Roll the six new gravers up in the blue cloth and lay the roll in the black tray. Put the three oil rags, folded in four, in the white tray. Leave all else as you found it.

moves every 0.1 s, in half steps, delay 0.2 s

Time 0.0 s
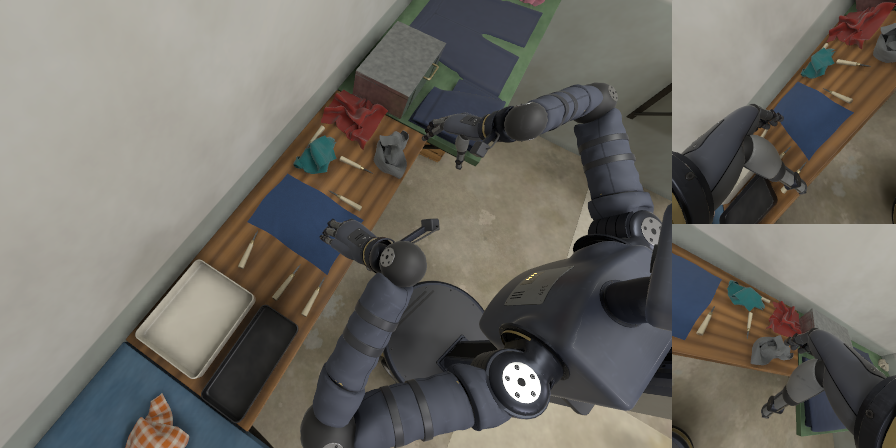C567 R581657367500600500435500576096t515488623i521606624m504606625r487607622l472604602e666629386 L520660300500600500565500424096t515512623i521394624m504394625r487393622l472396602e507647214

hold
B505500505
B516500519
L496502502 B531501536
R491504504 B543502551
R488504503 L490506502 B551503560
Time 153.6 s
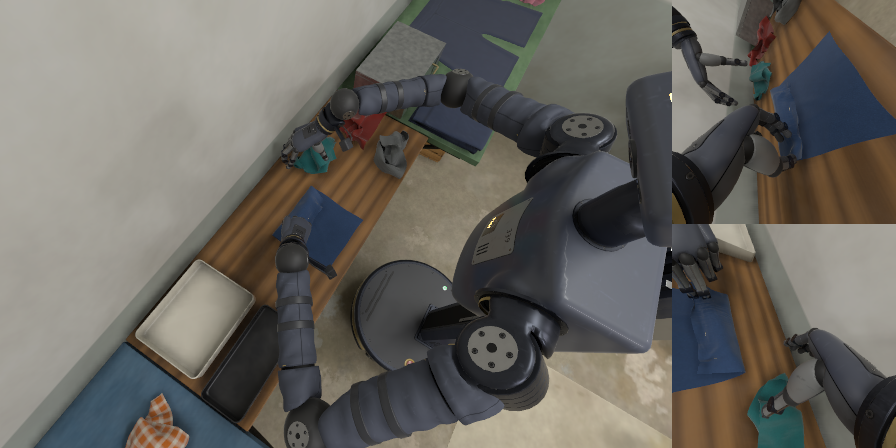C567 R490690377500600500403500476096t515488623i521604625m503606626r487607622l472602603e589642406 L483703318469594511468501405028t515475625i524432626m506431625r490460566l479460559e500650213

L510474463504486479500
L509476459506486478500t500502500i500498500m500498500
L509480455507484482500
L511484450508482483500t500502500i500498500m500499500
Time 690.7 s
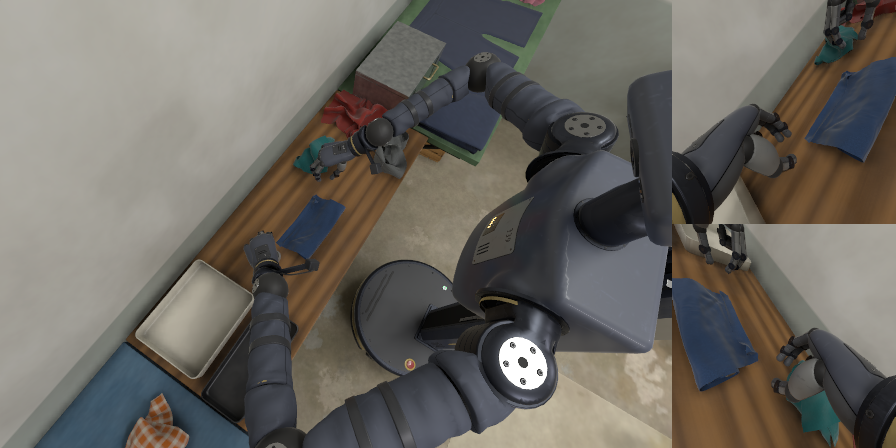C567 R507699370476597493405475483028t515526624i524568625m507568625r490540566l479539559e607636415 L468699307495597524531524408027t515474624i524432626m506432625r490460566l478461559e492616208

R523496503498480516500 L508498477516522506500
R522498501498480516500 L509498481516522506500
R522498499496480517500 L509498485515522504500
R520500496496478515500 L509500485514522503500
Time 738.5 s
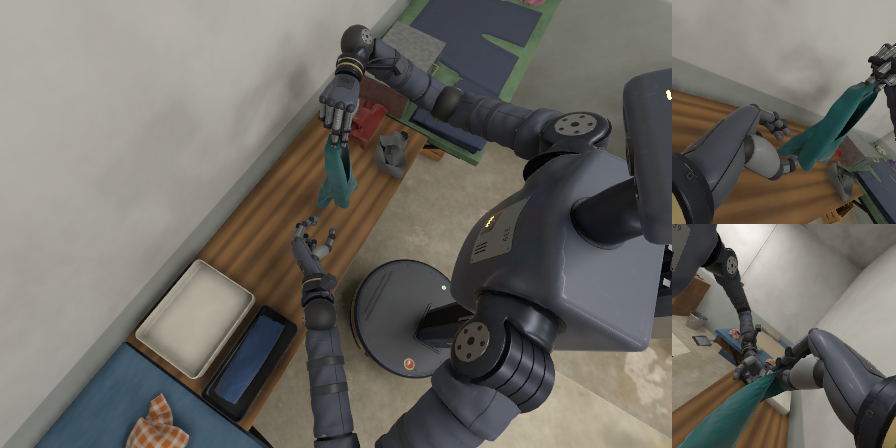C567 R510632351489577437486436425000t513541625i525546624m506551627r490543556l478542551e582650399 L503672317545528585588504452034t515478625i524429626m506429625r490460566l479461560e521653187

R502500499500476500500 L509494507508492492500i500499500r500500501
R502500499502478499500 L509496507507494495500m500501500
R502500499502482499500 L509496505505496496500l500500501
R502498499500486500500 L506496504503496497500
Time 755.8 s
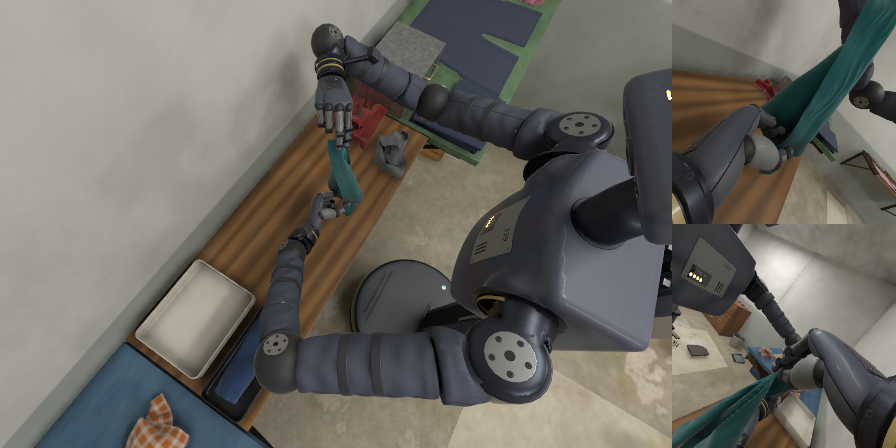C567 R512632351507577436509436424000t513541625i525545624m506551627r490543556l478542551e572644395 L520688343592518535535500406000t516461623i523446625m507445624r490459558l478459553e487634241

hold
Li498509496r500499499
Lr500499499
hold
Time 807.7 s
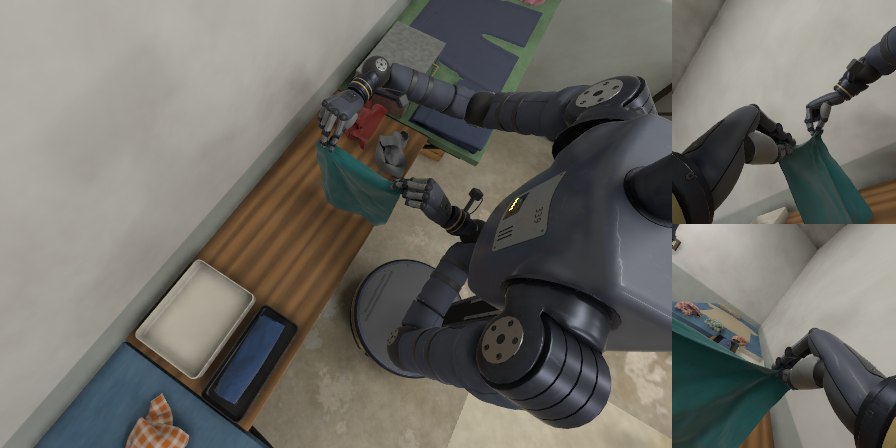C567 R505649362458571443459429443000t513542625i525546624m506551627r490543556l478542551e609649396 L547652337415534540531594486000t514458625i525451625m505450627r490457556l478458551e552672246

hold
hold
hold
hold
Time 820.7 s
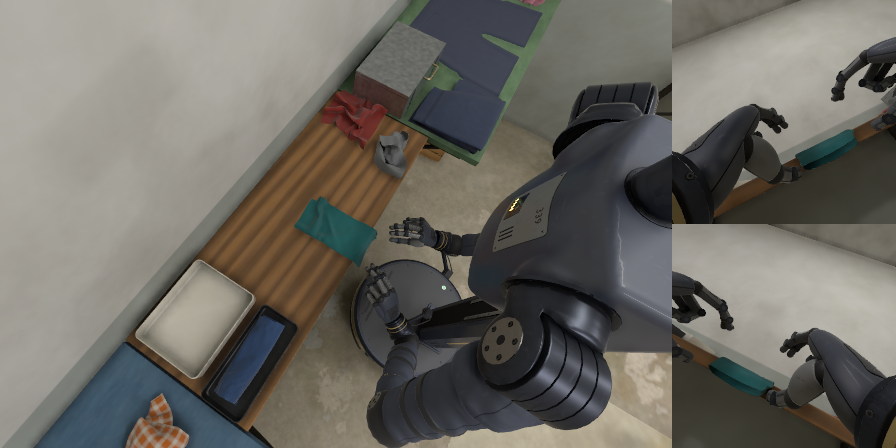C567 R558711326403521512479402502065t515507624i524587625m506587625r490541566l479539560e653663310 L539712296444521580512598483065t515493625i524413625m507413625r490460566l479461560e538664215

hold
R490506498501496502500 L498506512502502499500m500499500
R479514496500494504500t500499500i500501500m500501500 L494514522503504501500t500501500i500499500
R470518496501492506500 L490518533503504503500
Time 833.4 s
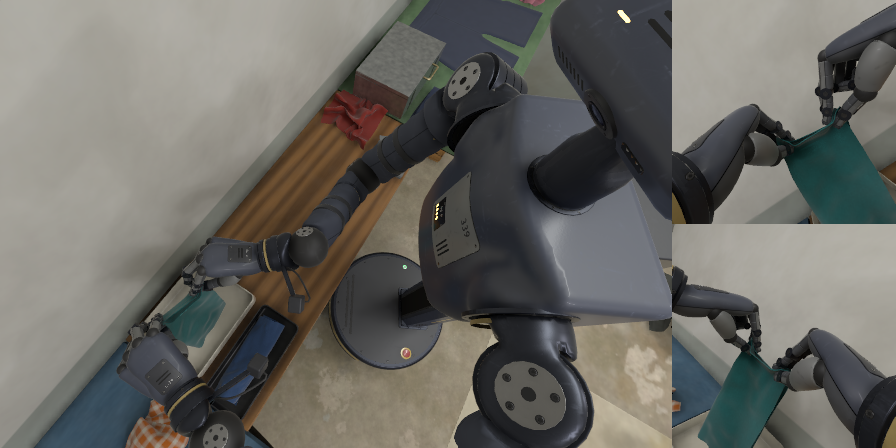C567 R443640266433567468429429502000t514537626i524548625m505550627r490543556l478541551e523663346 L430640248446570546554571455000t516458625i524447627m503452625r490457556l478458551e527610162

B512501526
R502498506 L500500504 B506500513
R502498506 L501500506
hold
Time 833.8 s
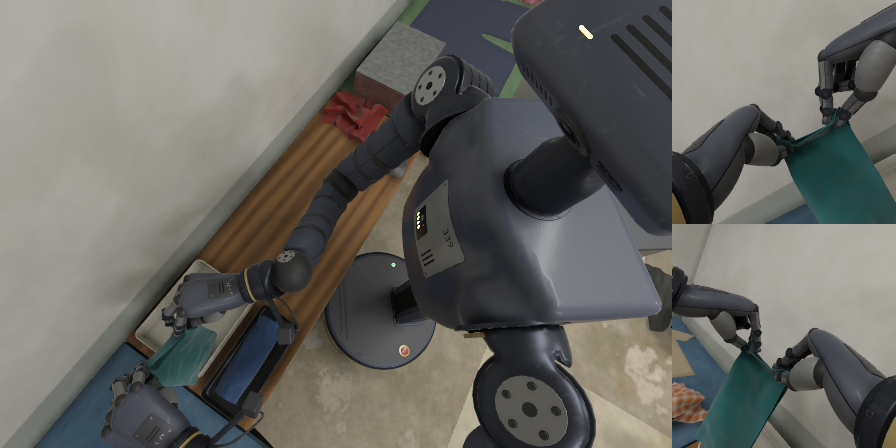C567 R440639254436567462429429496000t514537626i524548625m505550627r490543556l478541551e513663341 L429640235442570541558571460000t516458625i524447627m503452625r490457556l478458551e533610158

hold
hold
hold
hold
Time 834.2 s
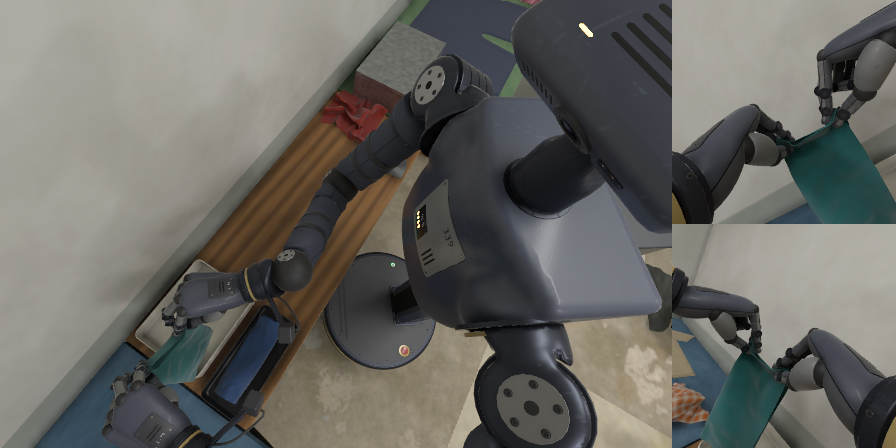C567 R440639255435566462429429496000t514537626i524548625m505550627r490543556l478541551e513663342 L429639236442570541558571460000t516458625i524447627m503452625r490457556l478458551e532610158

hold
hold
hold
R500500500 L500500500
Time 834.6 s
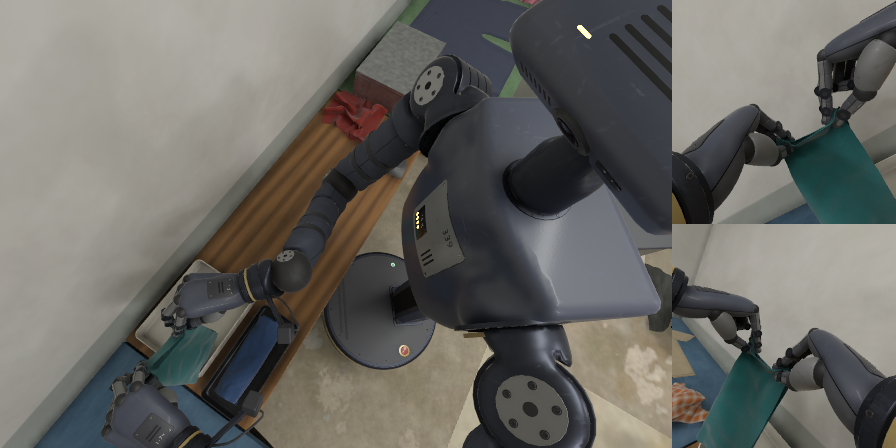C567 R440639255435566462429429496000t514537626i524548625m505550627r490543556l478541551e513663342 L429639236442570541558571460000t516458625i524447627m503452625r490457556l478458551e532610158

hold
hold
hold
hold
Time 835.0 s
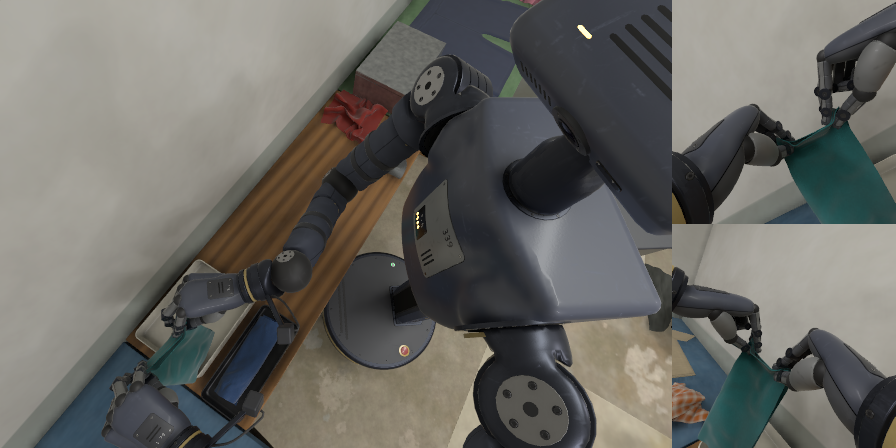C567 R440639254435566462429429496000t514537626i524548625m505550627r490543556l478541551e513663342 L429639236442570541558571460000t516458625i524447627m503452625r490457556l478458551e533610158

hold
hold
hold
hold
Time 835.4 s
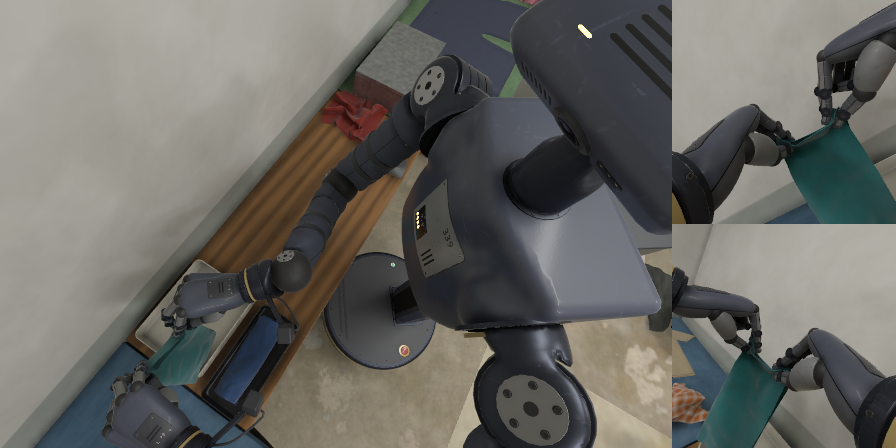C567 R440639254435566462429429496000t514537626i524548625m505550627r490543556l478541551e513663341 L429639236442570541558571460000t516458625i524447627m503452625r490457556l478458551e533610158

hold
hold
hold
hold
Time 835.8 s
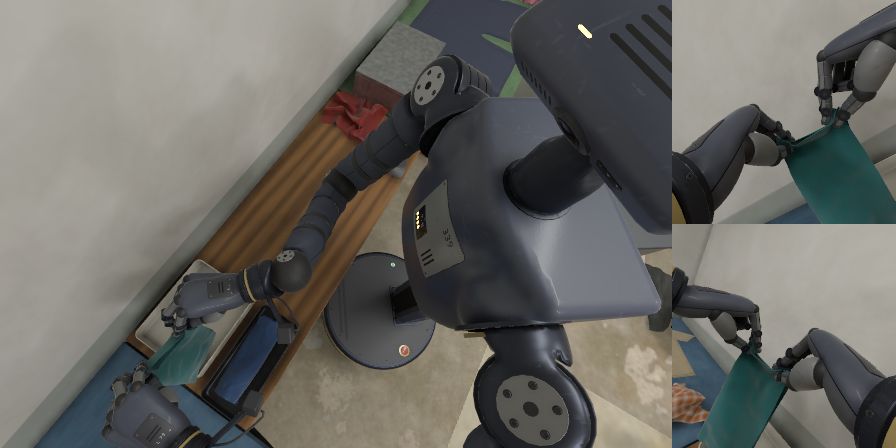C567 R440639254435566462429429496000t514537626i524548625m505550627r490543556l478541551e513663341 L429639236442570541558571460000t516458625i524447627m503452625r490457556l478458551e533610158

R496504506 L489504509
R490508513 L477508518
R487514514 L471514523
R487520514 L471518523
R492522512 L478522516497500499500
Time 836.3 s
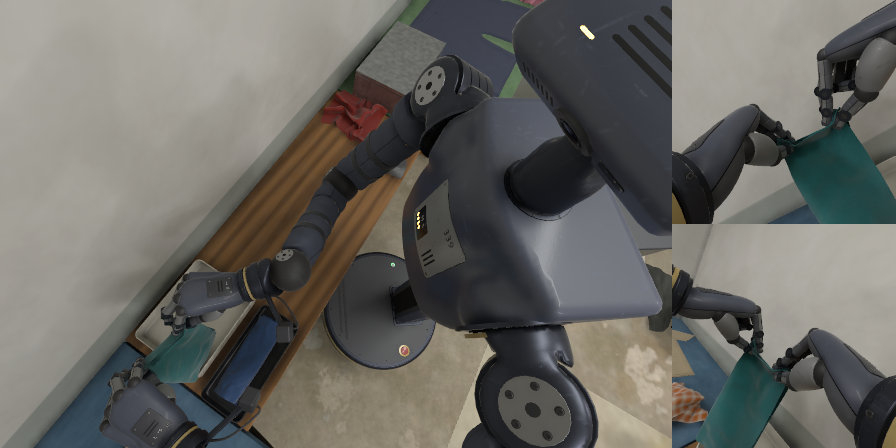C567 R439641256435566462430429496000t514537626i524548625m505550627r490543556l478541551e513663344 L426641239442570541558571460000t516458625i524447627m503452625r490457556l478458551e528612160

R497524508 L490524507
R499532503499502498500 L496530500
R501538502 L497538499499498498500
R501536502501500497500 L496538500
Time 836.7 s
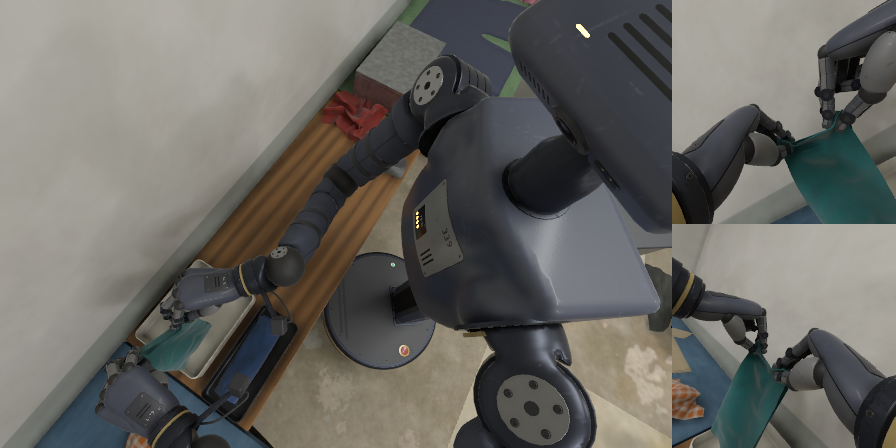C567 R437646258435566462429429497000t514537626i524548625m505550627r490543556l478541551e515664346 L422646242443571541558570459000t516458625i524447627m503452625r490457556l478458551e525616163

R496532506501498497500 L493532503497500499500
R489526509500498496500 L487526506497500497500
R480524515500500496500 L481522511497500497500
R475522517500500496500 L477522512497498497500
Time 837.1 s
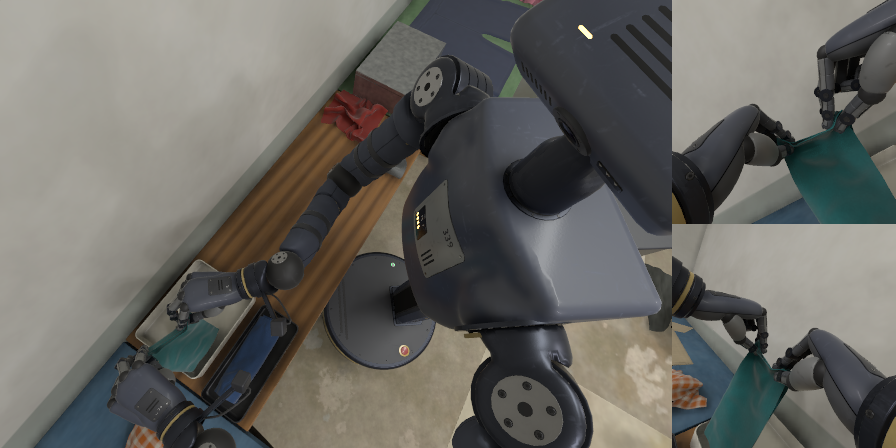C567 R436654258437568463428431497000t514537626i524548625m505550627r490543556l478541551e516664347 L421654242444572540559569458000t516458625i524447627m503452625r490457556l478458551e524621166

R475520517500500496500 L475520513497498497500
R475518517500500496500 L477518512497500497500
R476518519500500496500 L479518511
R476518519 L479518511499500498500
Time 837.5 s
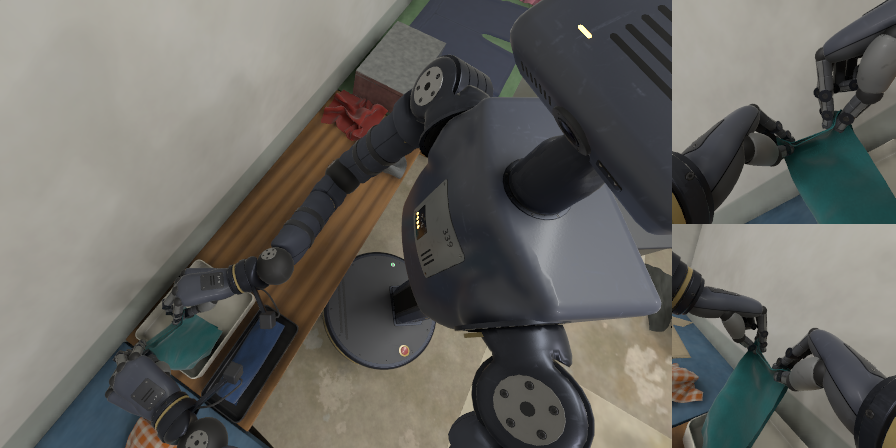C567 R430659262439570463426433497000t514537626i524548625m505550627r490543556l478541551e514663350 L416659245446575538561566457000t516458625i524447627m503452625r490457556l478458551e518621170

R475518517501500497500 L480520513498500496500
R477520517500500496500 L480518513
R477520517 L480520513497498499500
R477520517499500498500 L480522513497498499500
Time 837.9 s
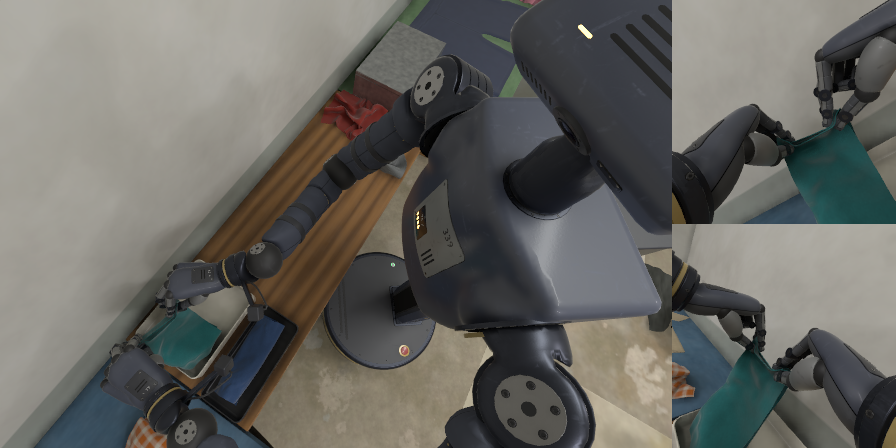C567 R424663265441572463424435496000t514537626i524548625m505550627r490543556l478541551e513662352 L412663248448576538562565456000t516458625i524447627m503452625r490457556l478458551e514624174

R475520517 L479520511497500499500
R475520517501498497500 L479522511498500496500
R477522517 L480522513
R477524517501500497500 L481522512497500499500
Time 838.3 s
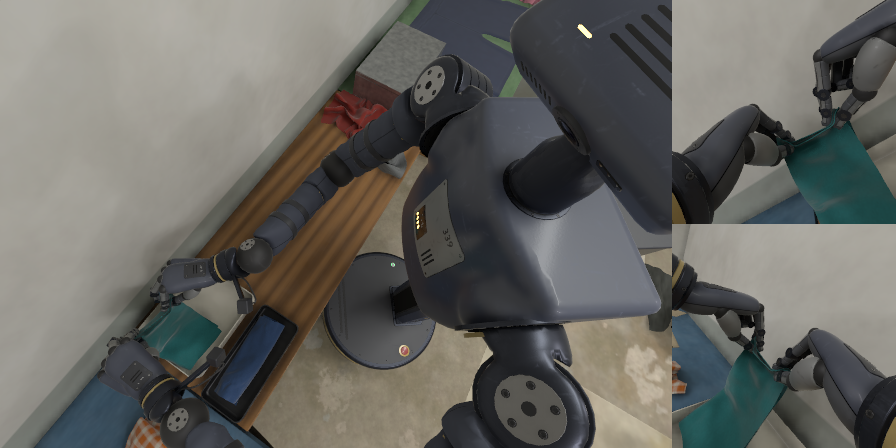C567 R419667269442573463423436497000t514537626i524548625m505550627r490543556l478541551e511661354 L407667251448577537563563455000t516458625i524447627m503452625r490457556l478458551e509626179

R478522516498500496500 L481524512497500499500
R480526513498500496500 L481526512499500498500
R481530512501500497500 L481530512498500496500
R481532512501500497500 L481532511497498497500
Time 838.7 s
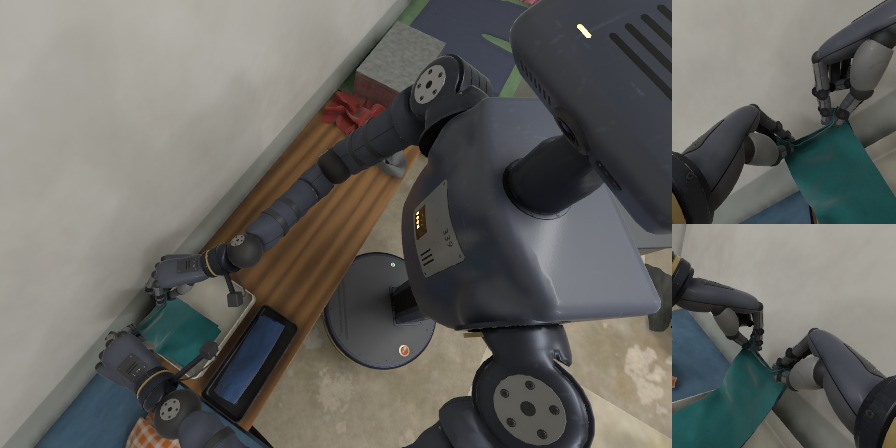C567 R414673272444574463421438496000t514537626i524548625m505550627r490543556l478541551e509660354 L403673254450579536564562454000t516458625i524447627m503452625r490457556l478458551e506630185

R481534512500500496500e501502493 L482534510497498497500
R487530510500500496500 L486530508
R492522506 L490522507497500499500
R497512503 L493510503
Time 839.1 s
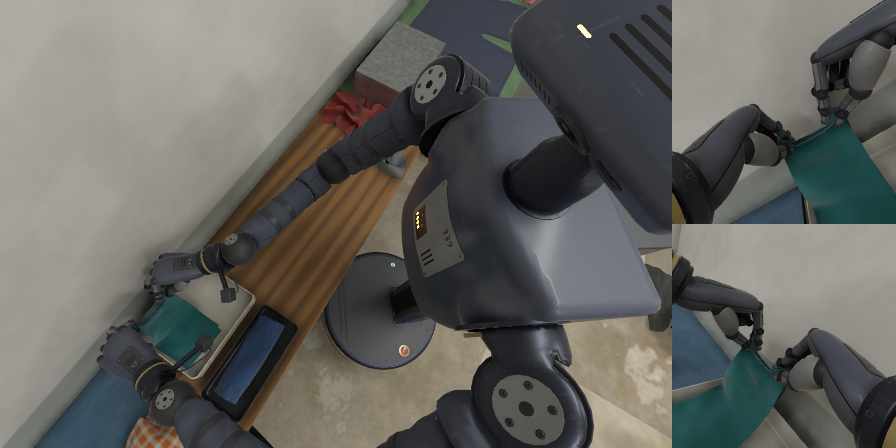C567 R409680274446576463420441496000t514537626i524548625m505550627r490543556l478541551e509660353 L399680256452581534566559454000t516458624i524447627m503452625r490457556l478458551e504634192

L498502501
hold
hold
hold
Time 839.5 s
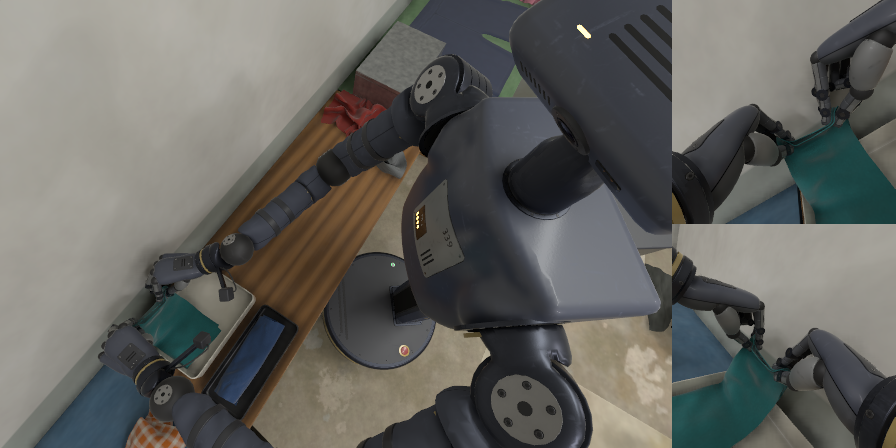C567 R409683275446576463419441496000t514537626i524548625m505550627r490543556l478541551e509660353 L398682256452581534566559453000t516458624i524447627m503452625r490457556l478458551e503635194

R507502495 L507502495500498500500
R517504488497498499500 L513504490498494501500
R526508485496498500500 L520508487496492502500
R529510481496498500500 L522508484497494503500
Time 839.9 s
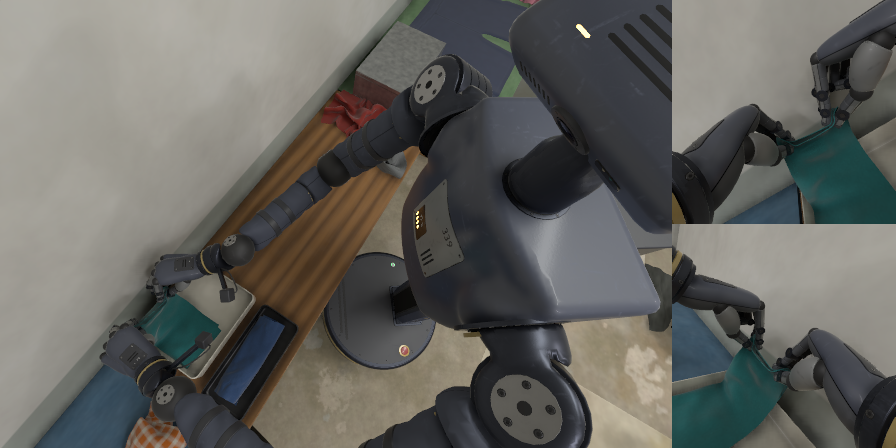C567 R410683274447576462419441496000t514537626i524548625m505550627r490543556l478541551e510661352 L399683255451581532567558454000t516458624i524447627m503452625r490457556l478458551e504634192

R527512482 L523512483499496503500
R523512483 L521512482
R523516483 L519514483499498498500
R522518484499498498500 L519516483
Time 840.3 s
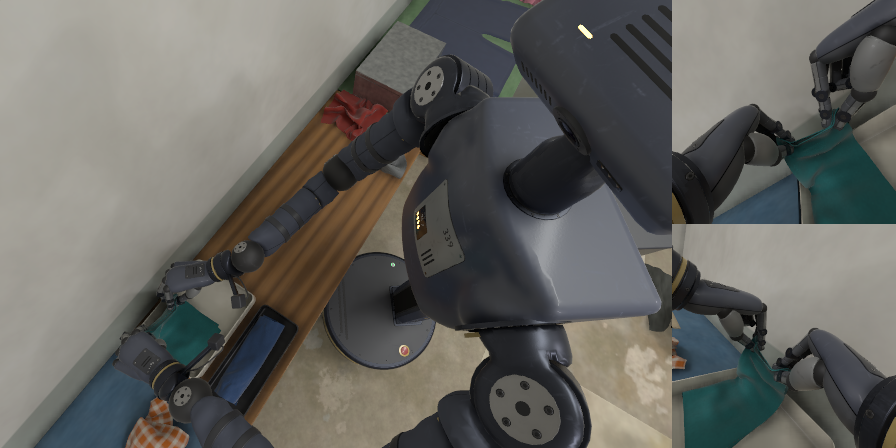C567 R416686270447575460419441497000t514537626i524548625m505550627r490543556l478541551e515663350 L404685252449581529568559456000t516458624i524447627m503452625r490457556l478458551e509636188

R520520487 L520518485497500499500
R520518487501500497500 L519520483
R520518485 L517520484499500498500
R518520486 L515520485
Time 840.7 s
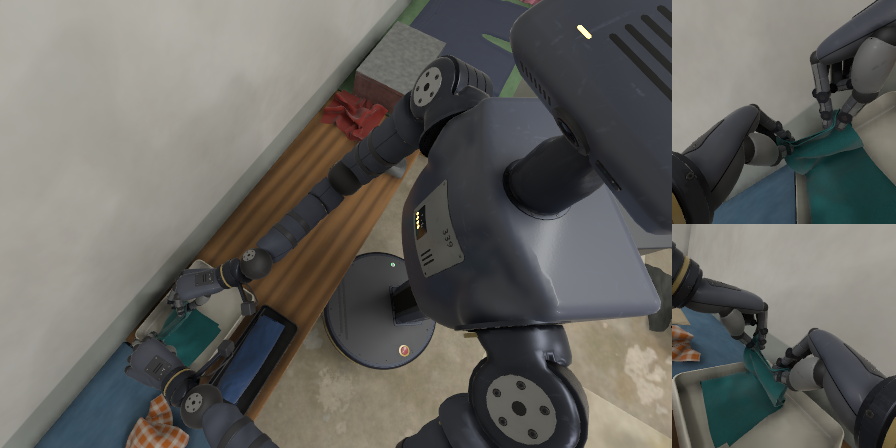C567 R421690266448576460418443496000t514537626i524548625m505550627r490543556l478541551e518665348 L409689249450582528568558455000t516458624i524447627m503452625r490457556l478458551e513638185

R519522488499500498500 L515522485499500498500
R519522488 L516522487
R517522488499498498500 L516522487
R517524488 L516524487497500499500
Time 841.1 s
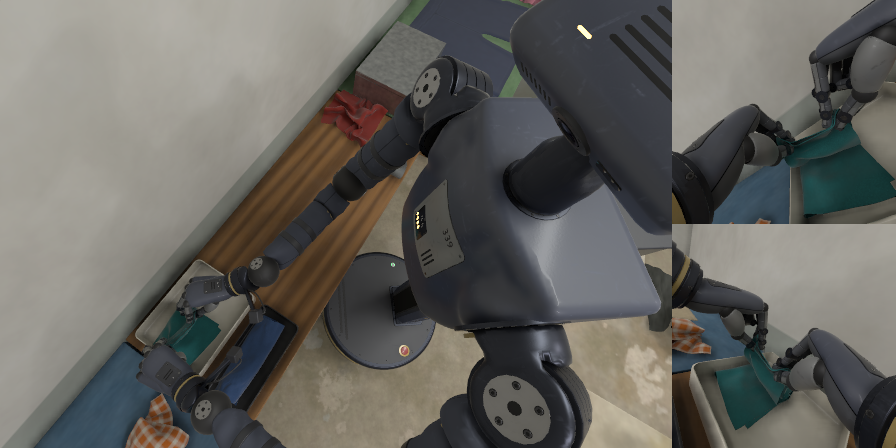C567 R425695263449576460418443496000t514537626i524548625m505550627r490543556l478541551e521667345 L412694246451582528569556455000t516458624i524447627m503452625r490457556l478458551e517641184

R519526488501500497500 L516528487
R519528488 L515528485499500498500
R516526491501500497500 L514526487
R512520493499500498500 L509520492499500498500
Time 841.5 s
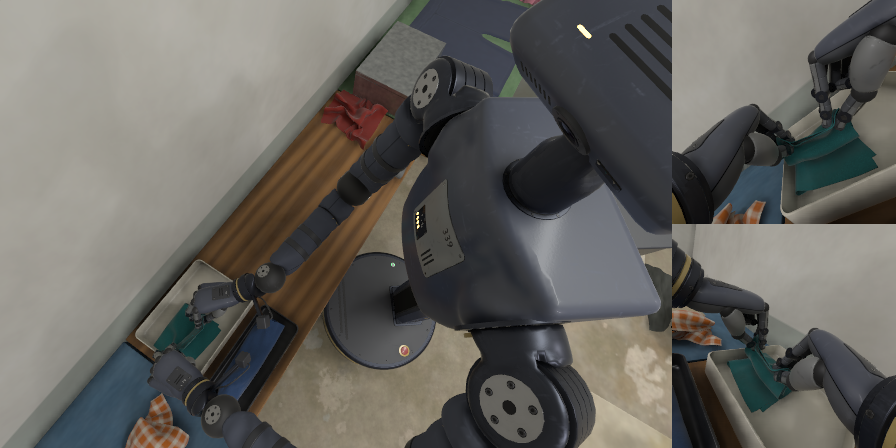C567 R428701260450577460417445496000t514537626i524548625m505550627r490543556l478541551e524668342 L416700243452583527570555454000t516458624i524447627m503452625r490457556l478458551e522646185

R507512497 L505512496
hold
hold
hold
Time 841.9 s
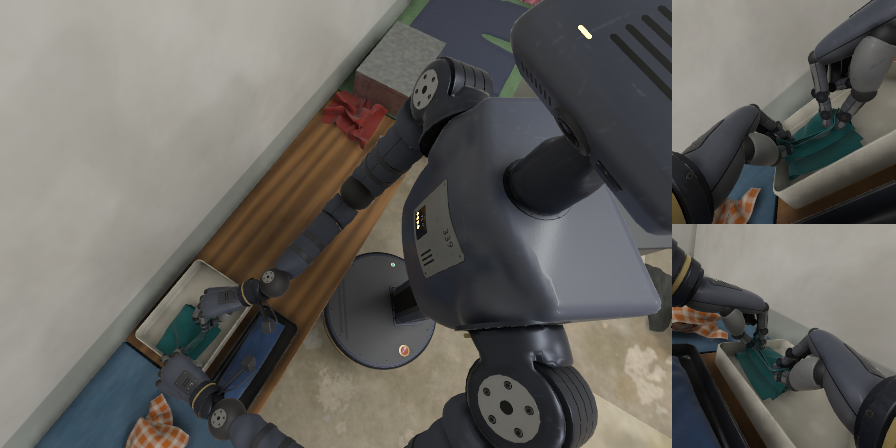C567 R430703259451578460416445496000t514537626i524548625m505550627r490543556l478541551e525668340 L418703241453584527570554454000t516458624i524447627m503452625r490457556l478458551e524647185

Rt503526490i497491496m499488493r500500501l500500501 Lt501480492i497513495m502508496r500500501
Rt502515495i498498499m500496496r500498503l500500503 Lt500490496i498506497m503502498r500500503l501501503
Rt500504498i500507501m499504498r500499505l501498507 Lt499501499i499497500m503495500r500502508l501503505
Rt499500499i500510502m498506499r500498505l500498504 Lt498505500i498497499m502492500r500501506l500502504
Rt500499498i500509500m499506499l500499502 Lt497506500i499498498m501493500r500501503
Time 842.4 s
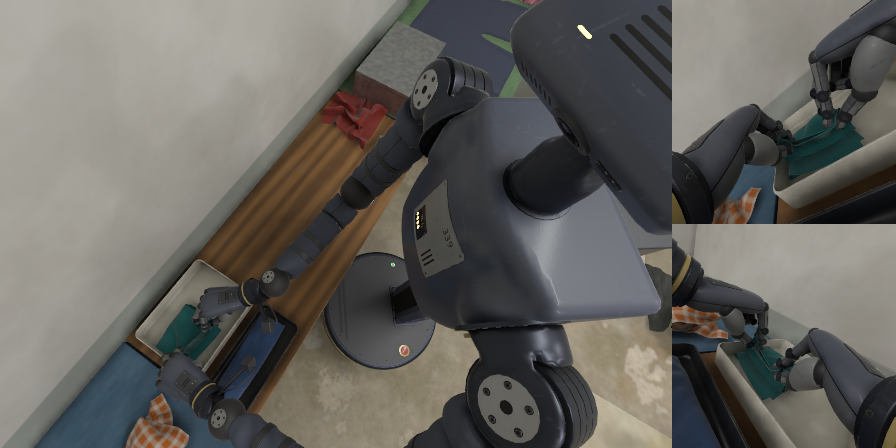C567 R430703259451578460416445496000t515537626i524549625m507552626r490541559l478541554e525668341 L418703241453584527570554454000t518458624i525445627m506449625r490458559l479460554e524647185

Ri500510500m500505500r500500502l500500502 Lt497506500m501494500r500500502l500500502
Rt500499500i501508500m500502500r500500502 Lt499502500i500499500m500498500r500500502
Ri500501499r500500502 Lm500501500
Rt500497500i500499499m500502500r500500502l501500502 Lt501502500i500498500m500499500r500500502l500500502
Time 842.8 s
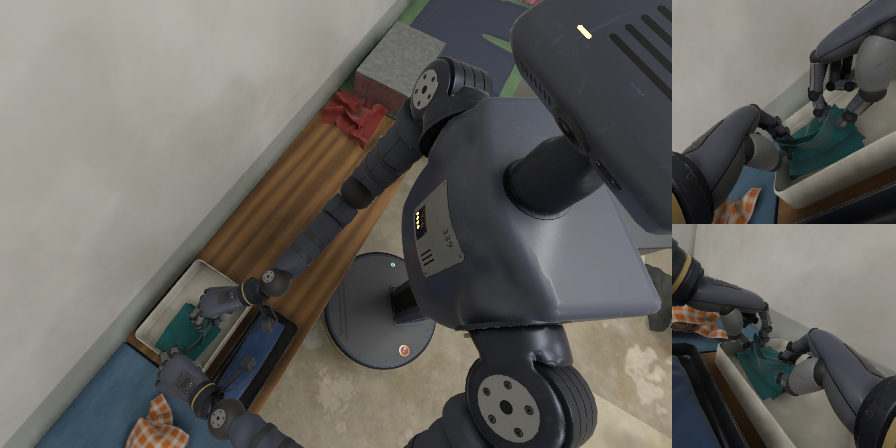C567 R430703259451578460416445496008t515537624i524560626m506558625r490541563l478539558e525669341 L418703241453584527570554454007t514464624i524443625m507441625r490459564l478461557e524647185

Rr500500502 L503500501i500498500
Lm500498500r500501501
Ll501500501
R502500499t501497500i500503500m500502500 Lt500503500i500497500m500497500
L502498499
